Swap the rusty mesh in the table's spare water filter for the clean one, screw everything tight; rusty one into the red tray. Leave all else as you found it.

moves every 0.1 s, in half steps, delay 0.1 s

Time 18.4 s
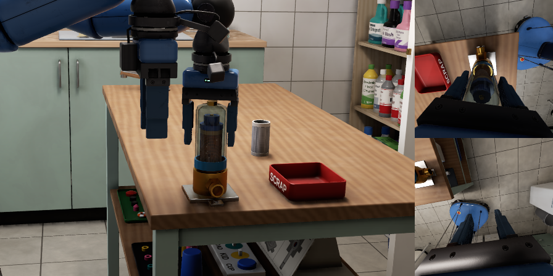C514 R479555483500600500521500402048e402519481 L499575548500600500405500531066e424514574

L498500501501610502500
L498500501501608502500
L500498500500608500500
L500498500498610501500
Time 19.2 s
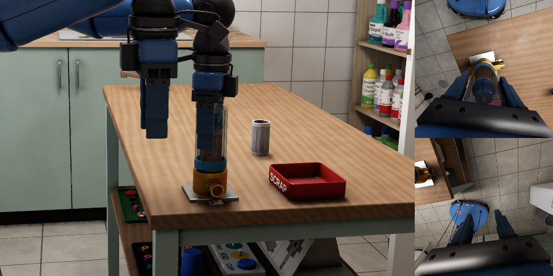C514 R479555483500600500521500402048e402519481 L499575548500600500531500595066e424514574

L500498500500610500500
L500498500500610500500
L500500500500608500500
L500500500500608500500
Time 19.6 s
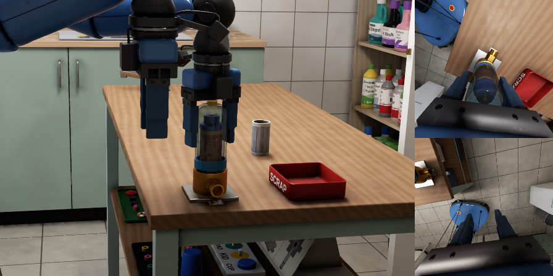C514 R479555483500600500521500402048e402519481 L499575548500600500595500531066e424514574

L500500500500610500500
L500498500500610500500
L498498501500608500500
L498500501500594500500
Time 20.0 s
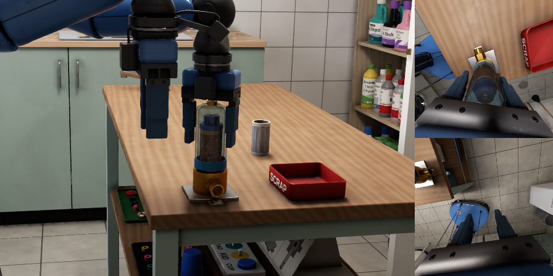C514 R479555483500600500521500402048e402519481 L499575548500600500591500459066e424514574

L500500500500576500478
L500500500500546500500
L500500500500518500500
L500500500500502500500
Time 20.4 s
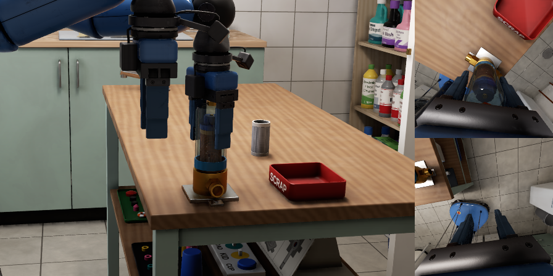C514 R479555483500600500521500402048e402519481 L499575548500600500554500416066e424514574

L500498500500492500500
L498498501500466500500
L498498501500436500500
L497498502500412500500
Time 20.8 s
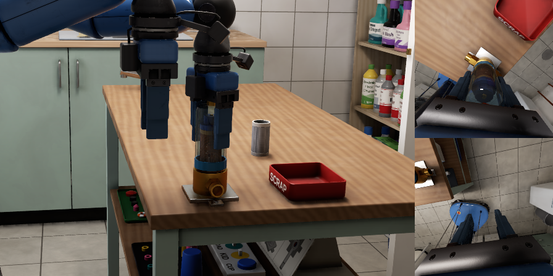C514 R479555483500600500521500402048e402519481 L500575548500600500563500422056e424514574

L497498502500396500500
L497498502500390500500
L497498502500390500500
L495498503500388500500
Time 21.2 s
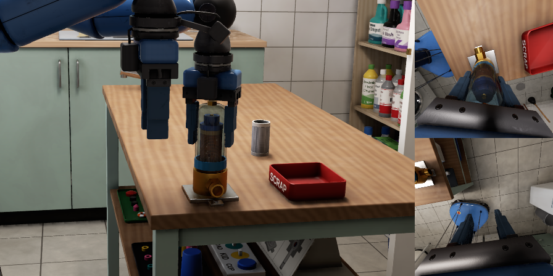C514 R479555483500600500521500402048e402519481 L500575547500600500600500495056e424514574

L495498503500388500500
L494498501500390500500
L494498501500390500500
L494498501500390500500
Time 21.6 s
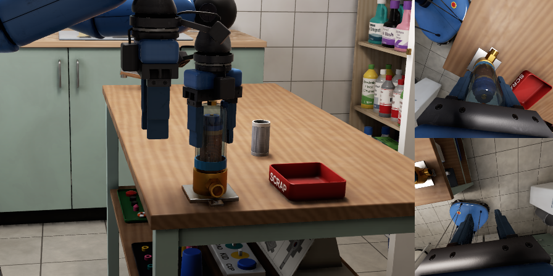C514 R479555483500600500521500402048e402519481 L500575548500600500571500571056e424514574

L494498501500388500500
L494498501500388500500
L494498501500388500500
L493498499500390500500
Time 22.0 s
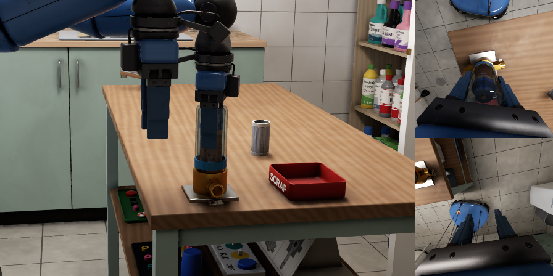C514 R479555483500600500521500402048e402519481 L500575548500600500505500600056e424514574

L493498499500390500500
L493498499500390500500
L493498499500390500500
L493498499500390500500
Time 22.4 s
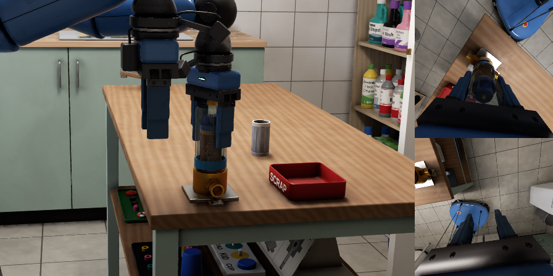C514 R479555484500600500521500402048e402519481 L500575548500600500422500563056e424514574

L493498499500390500500
L495498498500390500500
L495498498500388500500
L495498498500388500500
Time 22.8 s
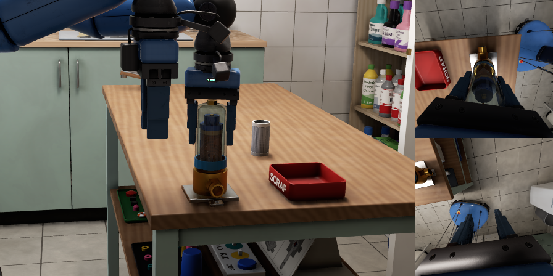C514 R479555484500600500521500402048e402519481 L500575548500600500401500484056e424514574

L495498498500392500500
L496498500500404500500
L497498499501422502500
L497496499501456502500
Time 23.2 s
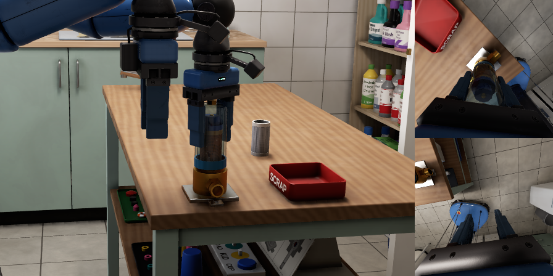C514 R479555483500600500521500402048e402519481 L500575548501600500439500420056e424514574

L497494499
L496494500498498501500
L497494499
hold
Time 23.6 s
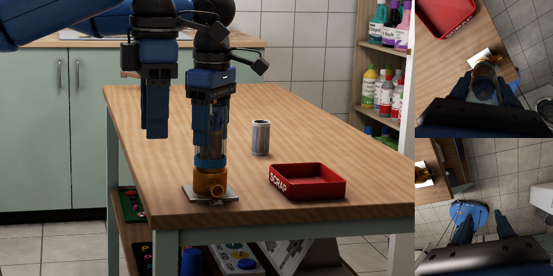C514 R479555483500600500521500402048e402519481 L500574548501600500450500413056e423514574

L497496499
hold
hold
L497484499
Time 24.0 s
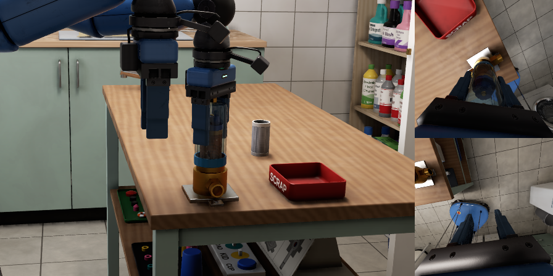C514 R479555483500600500521500402048e402519481 L500574548501600500450500413056e424514574

L497466499
L500440500
L500418500
R502500508500494500500 L499410503
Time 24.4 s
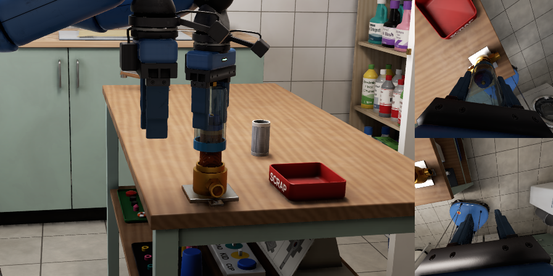C514 R479555483500600500521500402048e402519481 L499562548500600499450500413056e424514574

R506500522500488500500 L498416508501498502500
R513498539500480500500 L493438529500492500500
R519498554500472500500 L488462553500488496500
R521498566500468500500 L482484577499482494500
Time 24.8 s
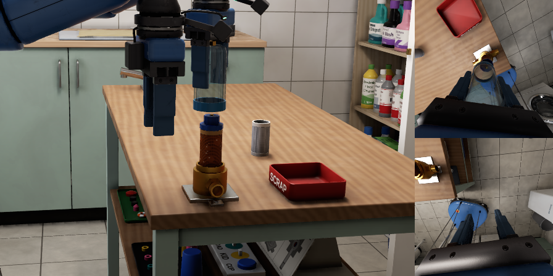C514 R481555491500600500535500406048e405518483 L498548554502600499455500411056e424514576

R520500571500464500500 L477498593499478494500
R522498571502464499500 L474510600499476498500
R522498568502464499500 L473518598501476502500
R522500568500464500500 L474524595502474503500
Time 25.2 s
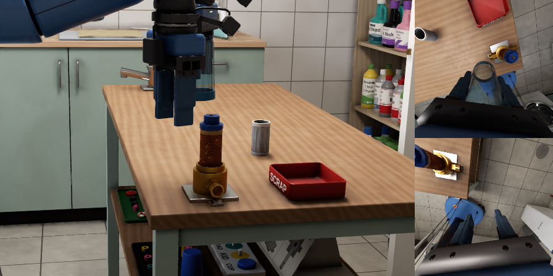C514 R486555505500600500556500417048e409516487 L493549572504600499469500405056e417518582

R522500568500464500500 L474526595501474506500
R522500568502464499500 L474526595501476506500
R523500570502464499500 L475526597500476504500
R523498570500464500500 L473526598501476502500
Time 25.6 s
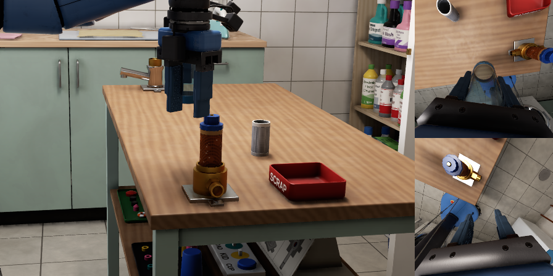C514 R491556520500600500577500436048e415512494 L487555594500600499488499401056e411520588

R521498569500464500500 L475526597503476501500
R521498569502464499500 L474526595503476501500
R522498568502464499500 L474526595500476500500
R522498563500466500500 L475526594500476500500
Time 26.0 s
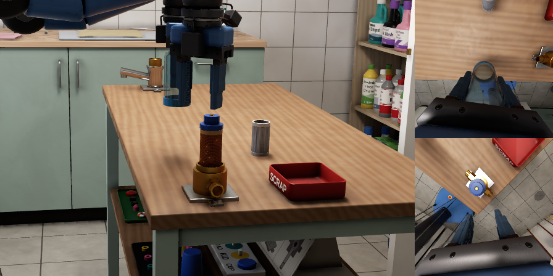C514 R495555536500600500592500461048e422506501 L481561615500600500507500400056e407521593

R519500558500470500500 L476530592502474499500
R513500543502478499500 L481544580502476499500
R508498526502486499500 L485558566502478499500
R504498511 L488570544503482501500
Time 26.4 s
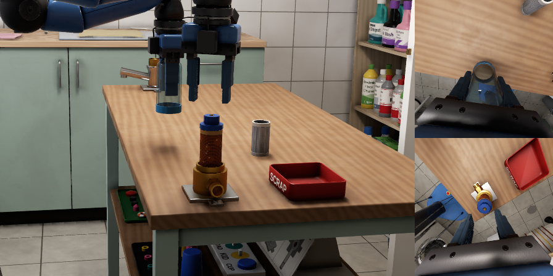C514 R499556547500600500598500480048e428499509 L476570634500600499525499403056e406521597

R501498502500498500500 L493576525502486499500
R499500498 L496568509
L498552501500498500500
L500532500
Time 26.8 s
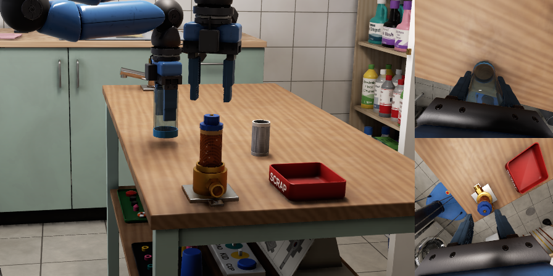C514 R499556548500600500598500482048e429498510 L475587640500600500533500406056e406520599

L502516499500500500519
hold
hold
L500500500
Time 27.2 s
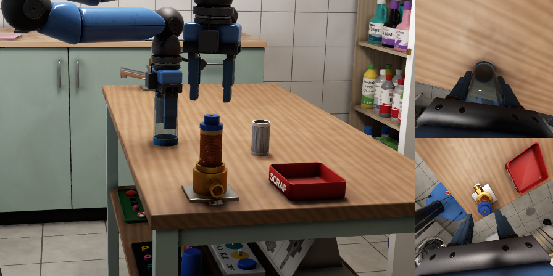C514 R499555548500600500598500482048e429498510 L475589640500600500534500406056e407520599

hold
hold
hold
hold
R500504500500500500497
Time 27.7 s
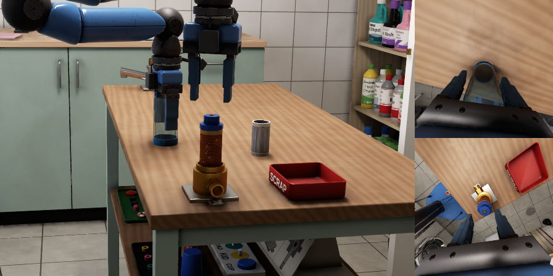C514 R499556548500600500598500482048e429498510 L475589640500600500533500406075e407520599

R500510500
R498518501
R498526501
R498532501
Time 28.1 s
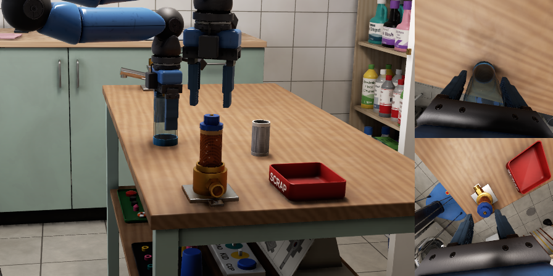C514 R499559548500600500598500482045e429498510 L475589640500600500533500406075e407520599

R500530500502500499497
R500522500
R500512500
R500506500
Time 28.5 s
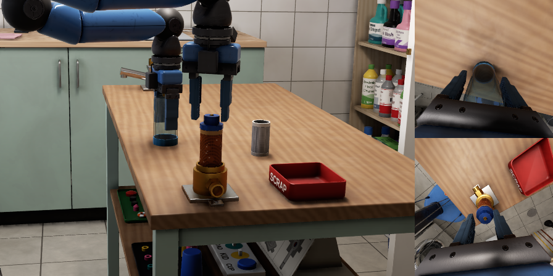C514 R499565548500600501598500482042e429498510 L475589640500600500533500406075e407520599

hold
hold
R500498500499500498472
hold
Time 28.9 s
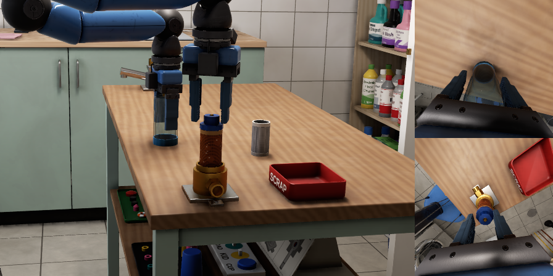C514 R499565548500600500598500482042e429498510 L475589640500600500533500406075e407520599

hold
hold
hold
hold
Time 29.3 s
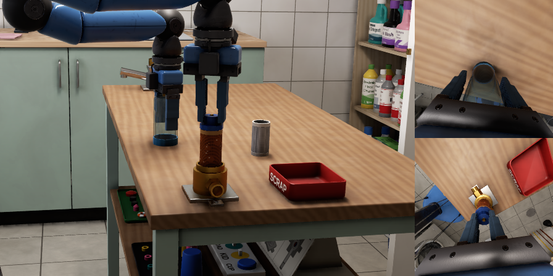C514 R500565548501600500598499482025e429498510 L475589640500600500533500406075e407520599

R494500501
hold
hold
R494500501499484503500 L497492499
R494500501499464503500 L497484499
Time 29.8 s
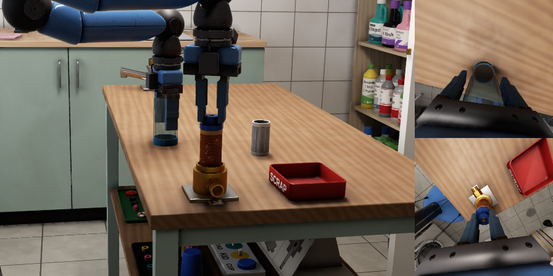C514 R500565548501600500599499483025e429498510 L475589640500600500533500406075e407520599

R494500501499434503500 L498472501
R494500501499406503500 L498460501
R494500501499396503500 L500446500
R494500501498394501500 L500438500
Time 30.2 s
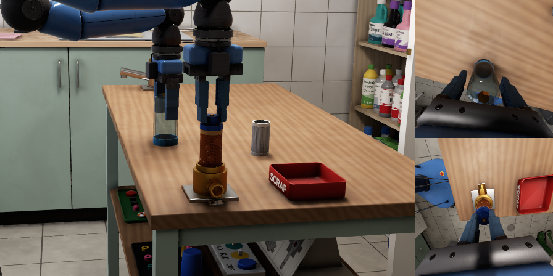C514 R500565548501600500593499538025e429498510 L475582640500600500533500406075e406520599

R494500501498392501500 L498434501
R494500501498392501500 L498434501
R494500501498392501500 L498444501
R494500501498392501500 L498454501500500500500
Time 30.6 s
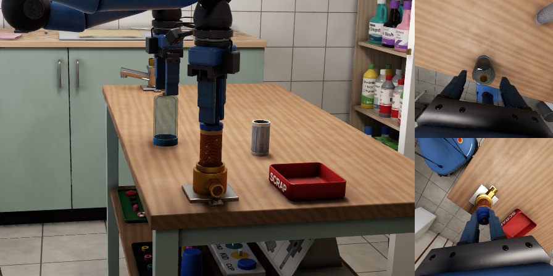C514 R500565548501600501537499593025e429498510 L475567640500600500533500406075e407520599

R494500501498394501500 L498468501
R494500501498394501500 L498480501
R494500501498392501500
R494500501498392501500
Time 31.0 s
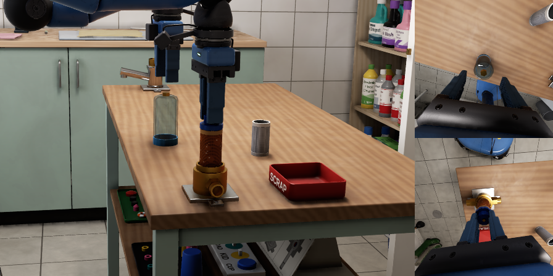C514 R500565548501600501459499591025e429498510 L475561640500600500533500406075e408520600

R494500501498392501500
R494500501497392499500
R494500501497392499500
R494500501498392501500
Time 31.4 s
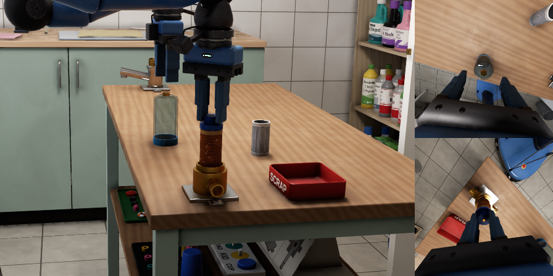C514 R500565548500600501403500523025e429498510 L475561640500600500533500406075e408520600

R494500501498394501500 L497498499
R494500501498392501500
R494500501500392500500
R494500501500392500500
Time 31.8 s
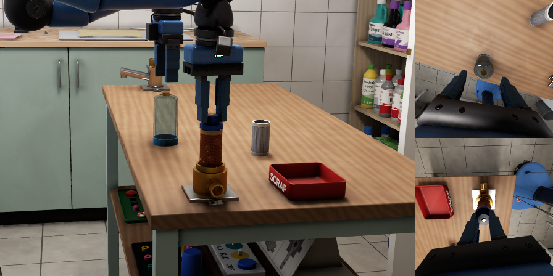C514 R500565548500600500411500455025e430497510 L475561639500600500533500406075e408520600

R492500502500392500500
R492500502500392500500 L498498501
R492500502500394500500
R492500502500396500500
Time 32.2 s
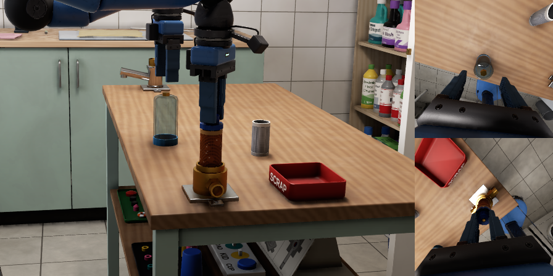C514 R500565548500600500471500404025e430498510 L475561640500600500533500406075e408520600

R494500501500412500500
R494500501500434500500
R494500501500464500500
R494500501500488500500
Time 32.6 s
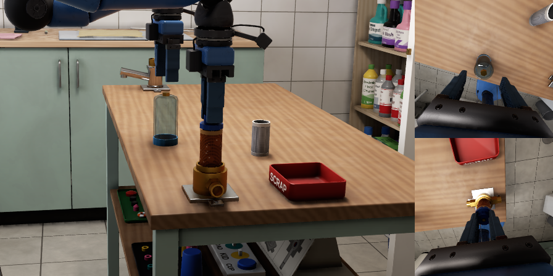C514 R500565548500600500528500404025e430497510 L475561640500600500533500406075e408520600

hold
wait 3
L496498500
hold
hold
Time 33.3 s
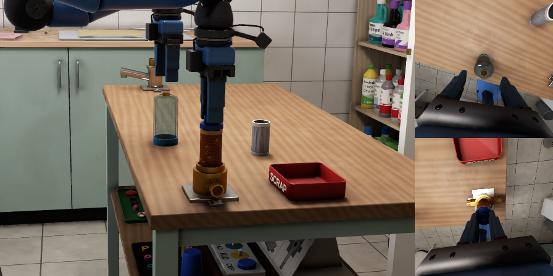C514 R500565548500600500530500405025e430497510 L475561640500600500533500406075e408520600

hold
R498498501
hold
hold
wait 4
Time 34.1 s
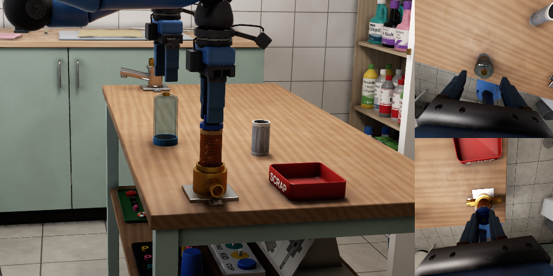C514 R500565548500600500530500405025e430497510 L475561640500600500533500406075e407520600

hold
R497500502500498500510
R493500504500496500509
R493500504500498500500
R495500503500506500500
R498498501500532500500
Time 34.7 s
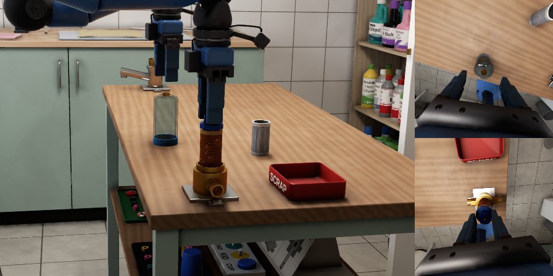C514 R499565548500600500531500405034e429498510 L475561640500600500533500406075e407520600

R500498500500560500500
R502498499500584500500
R502500499500600500500
R499500498500608500500
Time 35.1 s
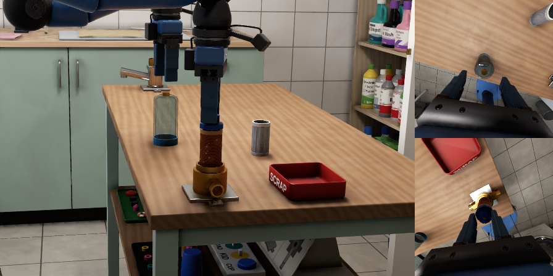C514 R499565549500600500480500402034e429498510 L474561640500600500533500406075e407520600

R499498498500610500500
R498498501500610500500
R498500501500610500500
R500500500500608500500
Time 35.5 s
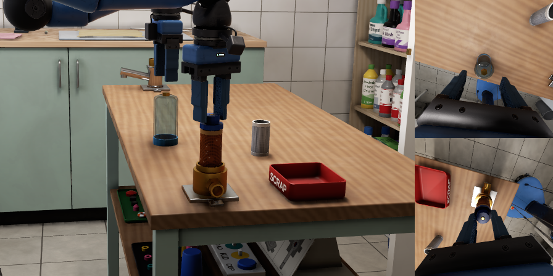C514 R499565548500600500409500458034e429498510 L474561640500600500533500406075e407520600

R500500500500608500500
R500500500500610500500
R500500500500610500500
R499500498500610500500
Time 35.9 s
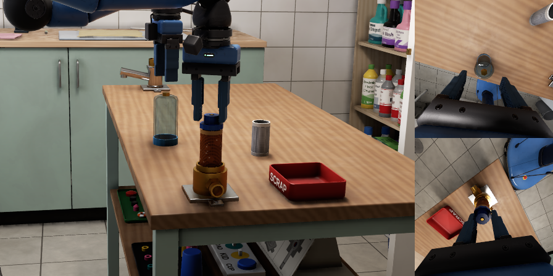C514 R499565549500600500404500530034e429498510 L475561640500600500533500406075e407520600

R499498498500610500500
R499498498500610500500
R500498500500610500500
R498500501500610500500
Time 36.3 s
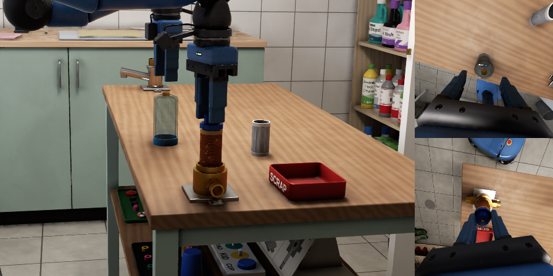C514 R499565548500600500468500595034e429498510 L474561640500600500533500406075e407520600

R498500501500608500500
R500500500500608500500
R500498500502610499500
R500498500502610499500
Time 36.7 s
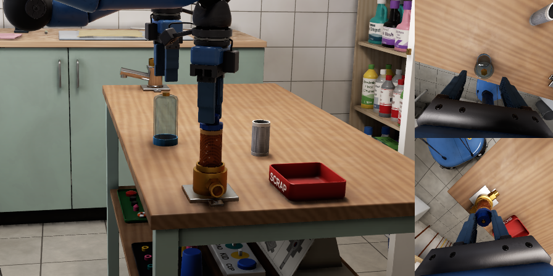C514 R499565548500600500548500587034e429498510 L475561640500600500533500406075e407520600

R499500498500608500500
R500500500500592500500
R500500500500572500480
R500498500500542500500
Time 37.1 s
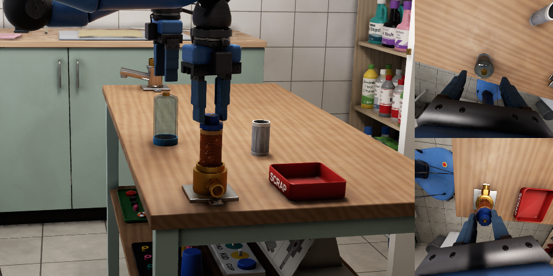C514 R499565548500600500591500541034e429498510 L474561640500600500533500406075e407520600

R500498500500516500500
hold
R495500498500492500500
R495500498500468500500
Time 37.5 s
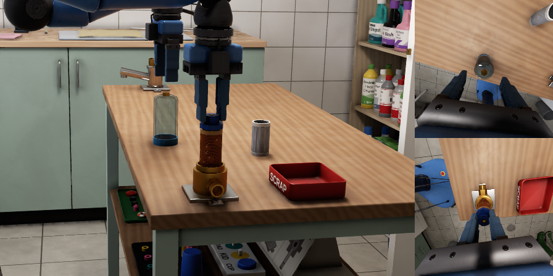C514 R500565549500600500595500530026e429497510 L475561640500600500533500406075e407520600

R495500498500440500500
R496500498500414500500
R497500499498398501500
R497500499498390501500
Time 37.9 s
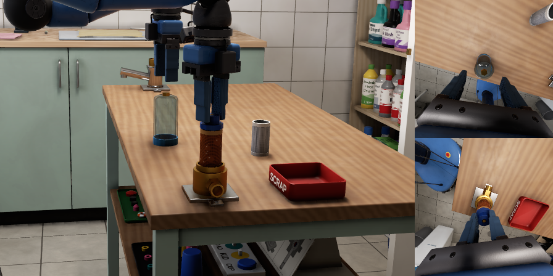C514 R499565548501600500561500579026e429498510 L475561640500600500533500406075e407520600

R498500501498390501500
R498500501498390501500
R499500503498390501500
R499500503500390500500
